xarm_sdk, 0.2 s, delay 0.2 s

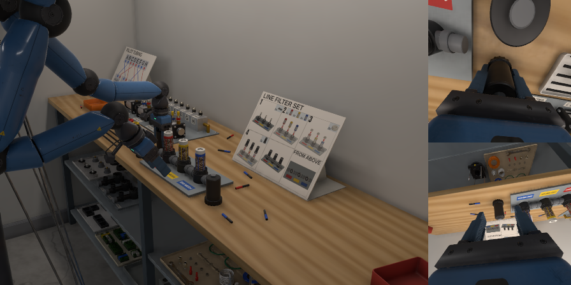R 354 -221 166, 57 0 -82, 0 100 0, 63. L 623 250 41, 0 0 -100, 0 100 0, 48. Base. Camera -235 -1323 711, 54 76 -35, 81 -58 0
right.set_servo_cartesian([353.8, -221.5, 165.7, 179.9, 35.1, -179.9])
right.set_gripper_position(572)
left.set_servo_cartesian([622.7, 250.5, 41.3, 179.9, -0.1, -179.9])
left.set_gripper_position(438)
base.move(0.0, 0.0, 0.0)

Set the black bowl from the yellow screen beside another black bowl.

right.set_servo_cartesian([353.9, -221.3, 165.8, 179.9, 35.1, -179.9])
left.set_servo_cartesian([622.9, 250.2, 38.9, 179.9, 0.0, -180.0])
left.set_gripper_position(574)
